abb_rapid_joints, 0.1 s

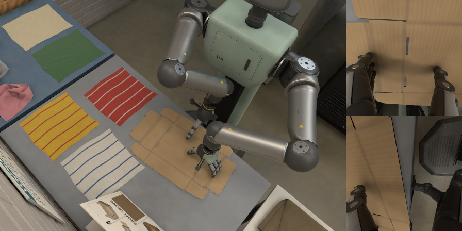R joints 96 -17 -124 130 -72 -27 56, 269 1 -12, 27 0 -96, -96 0 -27, 99, tips 0 -94 133, 23 103 129, 0 23 130, -23 103 129. L joints 99 28 -119 119 -65 -6 -90, 414 125 18, 1 1 -100, 3 -100 -1, 126, tips 0 76 145, 23 -74 146, 0 -74 146, -23 -74 147. Torso joints 705. Base. Camera 917 223 1202, -44 -25 -86, -61 78 8
T_ROB_R: MoveAbsJ [95.9,-16.7,-123.9,130.4,-71.8,-27.4,55.6], vmax, fine, tool0;
T_ROB_R: g_MoveTo 99.4;
T_ROB_R: Set_thumb [0.0,-94.2,133.5];
T_ROB_R: Set_index [23.0,102.5,129.3];
T_ROB_R: Set_middle [0.0,22.8,130.3];
T_ROB_R: Set_ring [-23.0,102.5,129.3];
T_ROB_L: MoveAbsJ [98.6,28.0,-119.0,119.4,-64.9,-5.9,-90.2], vmax, fine, tool0;
T_ROB_L: g_MoveTo 126.1;
T_ROB_L: Set_thumb [0.0,75.8,144.6];
T_ROB_L: Set_index [23.0,-73.9,146.4];
T_ROB_L: Set_middle [0.0,-73.8,146.4];
T_ROB_L: Set_ring [-23.0,-73.8,147.1];
Set_torso [705.3];
Set_base [0.0,0.0,0.0];

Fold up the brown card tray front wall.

T_ROB_R: MoveAbsJ [95.9,-16.7,-123.9,130.4,-71.8,-27.3,55.6], vmax, fine, tool0;
T_ROB_R: g_MoveTo 99.0;
T_ROB_R: Set_thumb [0.0,-94.1,133.4];
T_ROB_R: Set_index [23.0,102.8,129.2];
T_ROB_R: Set_middle [0.0,22.1,130.3];
T_ROB_R: Set_ring [-23.0,102.8,129.2];
T_ROB_L: MoveAbsJ [98.1,28.9,-119.2,120.7,-64.4,-6.3,-90.8], vmax, fine, tool0;
T_ROB_L: Set_thumb [0.0,75.2,145.2];
T_ROB_L: Set_index [23.0,-72.3,147.0];
T_ROB_L: Set_middle [0.0,-72.8,146.7];
T_ROB_L: Set_ring [-23.0,-71.7,147.6];
